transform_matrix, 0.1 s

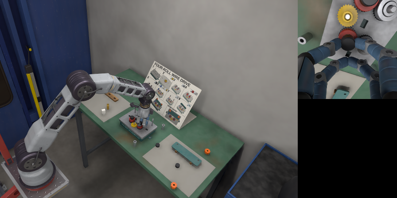R 894 -167 92, 0 1 -100, 91 41 0, 17, tips 19 -15 146, 18 18 146, -18 6 143, -18 -4 143. Base. Camera 125 -819 1156, 59 48 -65, 69 -72 9
matrix: -0.410 0.912 0.002 0.894 0.912 0.410 0.008 -0.167 0.006 0.005 -1.000 0.092; gripper: 0.017; thumb: 0.019 -0.015 0.146; index: 0.018 0.018 0.146; middle: -0.018 0.006 0.143; ring: -0.018 -0.004 0.143
base: 0.000 0.000 0.000

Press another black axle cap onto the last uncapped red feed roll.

matrix: -0.410 0.912 0.002 0.894 0.912 0.410 0.008 -0.167 0.006 0.005 -1.000 0.086; gripper: 0.002; thumb: 0.019 0.015 0.129; index: 0.018 -0.026 0.118; middle: -0.018 -0.028 0.119; ring: -0.018 0.029 0.118
